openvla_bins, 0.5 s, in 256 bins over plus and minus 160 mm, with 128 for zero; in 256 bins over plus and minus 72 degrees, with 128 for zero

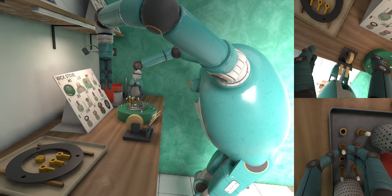R -91 0 1376, -11 97 21, -99 -11 -3, 16, tips 0 -17 146, 12 17 147, -12 16 146. L -163 -62 736, -4 97 25, -24 -25 94, 126, tips 0 75 145, 12 -74 147, -12 -74 147. Base. Camera 386, 4 -97 -24

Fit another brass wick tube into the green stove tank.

128 128 128 128 128 128 0 128 137 128 128 122 128 128 122 128 128 128 128 128 128 128 255 128 128 128 128 128 128 128 128 128 128 128 128
